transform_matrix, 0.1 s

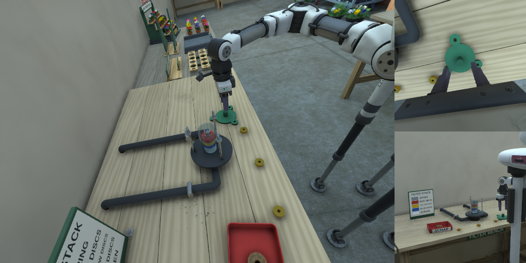R 726 -76 74, 0 0 -100, 22 -98 0, 50. Base. Camera 673 526 534, 23 -68 -70, -97 -14 -19
matrix: 0.976 0.216 0.005 0.726 0.216 -0.976 0.002 -0.076 0.005 -0.001 -1.000 0.074; gripper: 0.050
base: 0.000 0.000 0.000

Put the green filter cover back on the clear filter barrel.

matrix: 0.976 0.216 0.005 0.726 0.216 -0.976 0.002 -0.075 0.005 0.000 -1.000 0.069
